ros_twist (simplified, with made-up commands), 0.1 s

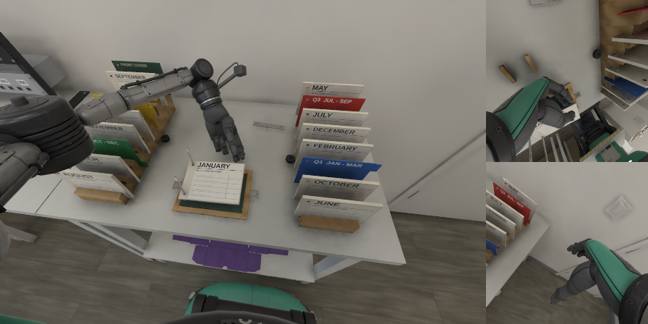R 404 -404 258, 1 1 -100, 100 0 1, 96, tips 15 -12 123, 21 106 124, 4 106 125, -13 107 122, -28 104 102. L 453 78 76, -90 -41 -12, -22 19 96, 17, tips 15 -31 125, 24 -63 125, 6 -64 126, -10 -40 66, -21 -39 59. Base. Head 8 45. Camera 143 11 464, 59 10 -80, 14 -99 -2

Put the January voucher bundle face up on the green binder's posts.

right_twist: {linear: {x: 0.000, y: 0.000, z: 0.000}, angular: {x: 0.00, y: 0.00, z: 0.00}}
right_gripper: {position: 0.096}
right_thumb: {thumb_x: 0.000, thumb_y: 0.000, thumb_z: 0.000}
right_index: {index_x: 0.000, index_y: 0.000, index_z: 0.000}
right_middle: {middle_x: 0.000, middle_y: 0.000, middle_z: 0.000}
right_ring: {ring_x: 0.000, ring_y: 0.000, ring_z: 0.000}
right_little: {little_x: 0.000, little_y: 0.000, little_z: 0.000}
left_twist: {linear: {x: 0.003, y: -0.050, z: 0.164}, angular: {x: 0.02, y: -0.66, z: 0.11}}
left_gripper: {position: 0.017}
left_thumb: {thumb_x: 0.000, thumb_y: 0.000, thumb_z: 0.000}
left_index: {index_x: 0.000, index_y: 0.000, index_z: 0.000}
left_middle: {middle_x: 0.000, middle_y: 0.000, middle_z: 0.000}
left_ring: {ring_x: 0.000, ring_y: 0.000, ring_z: 0.000}
left_little: {little_x: 0.000, little_y: 0.000, little_z: 0.000}
cmd_vel: {linear: {x: 0.000, y: 0.000}, angular: {z: 0.00}}
head: {pan: 0.00, tilt: 0.00}
